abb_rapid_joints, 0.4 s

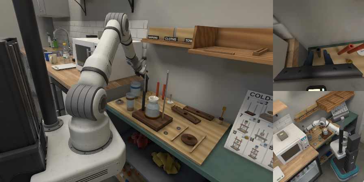R joints -50 46 86 -65 26 90, 603 504 147, 65 16 -74, 24 -97 0, 34. Torso joints 491. Base. Camera -2 -472 520, 43 81 -40, 89 -46 4
MoveAbsJ [-49.7,46.0,86.0,-64.5,25.9,90.4], vmax, fine, tool0;
g_MoveTo 33.8;
Set_torso [491.2];
Set_base [0.0,0.0,0.0];

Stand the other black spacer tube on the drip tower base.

MoveAbsJ [-48.9,48.5,83.7,-65.2,25.2,90.4], vmax, fine, tool0;
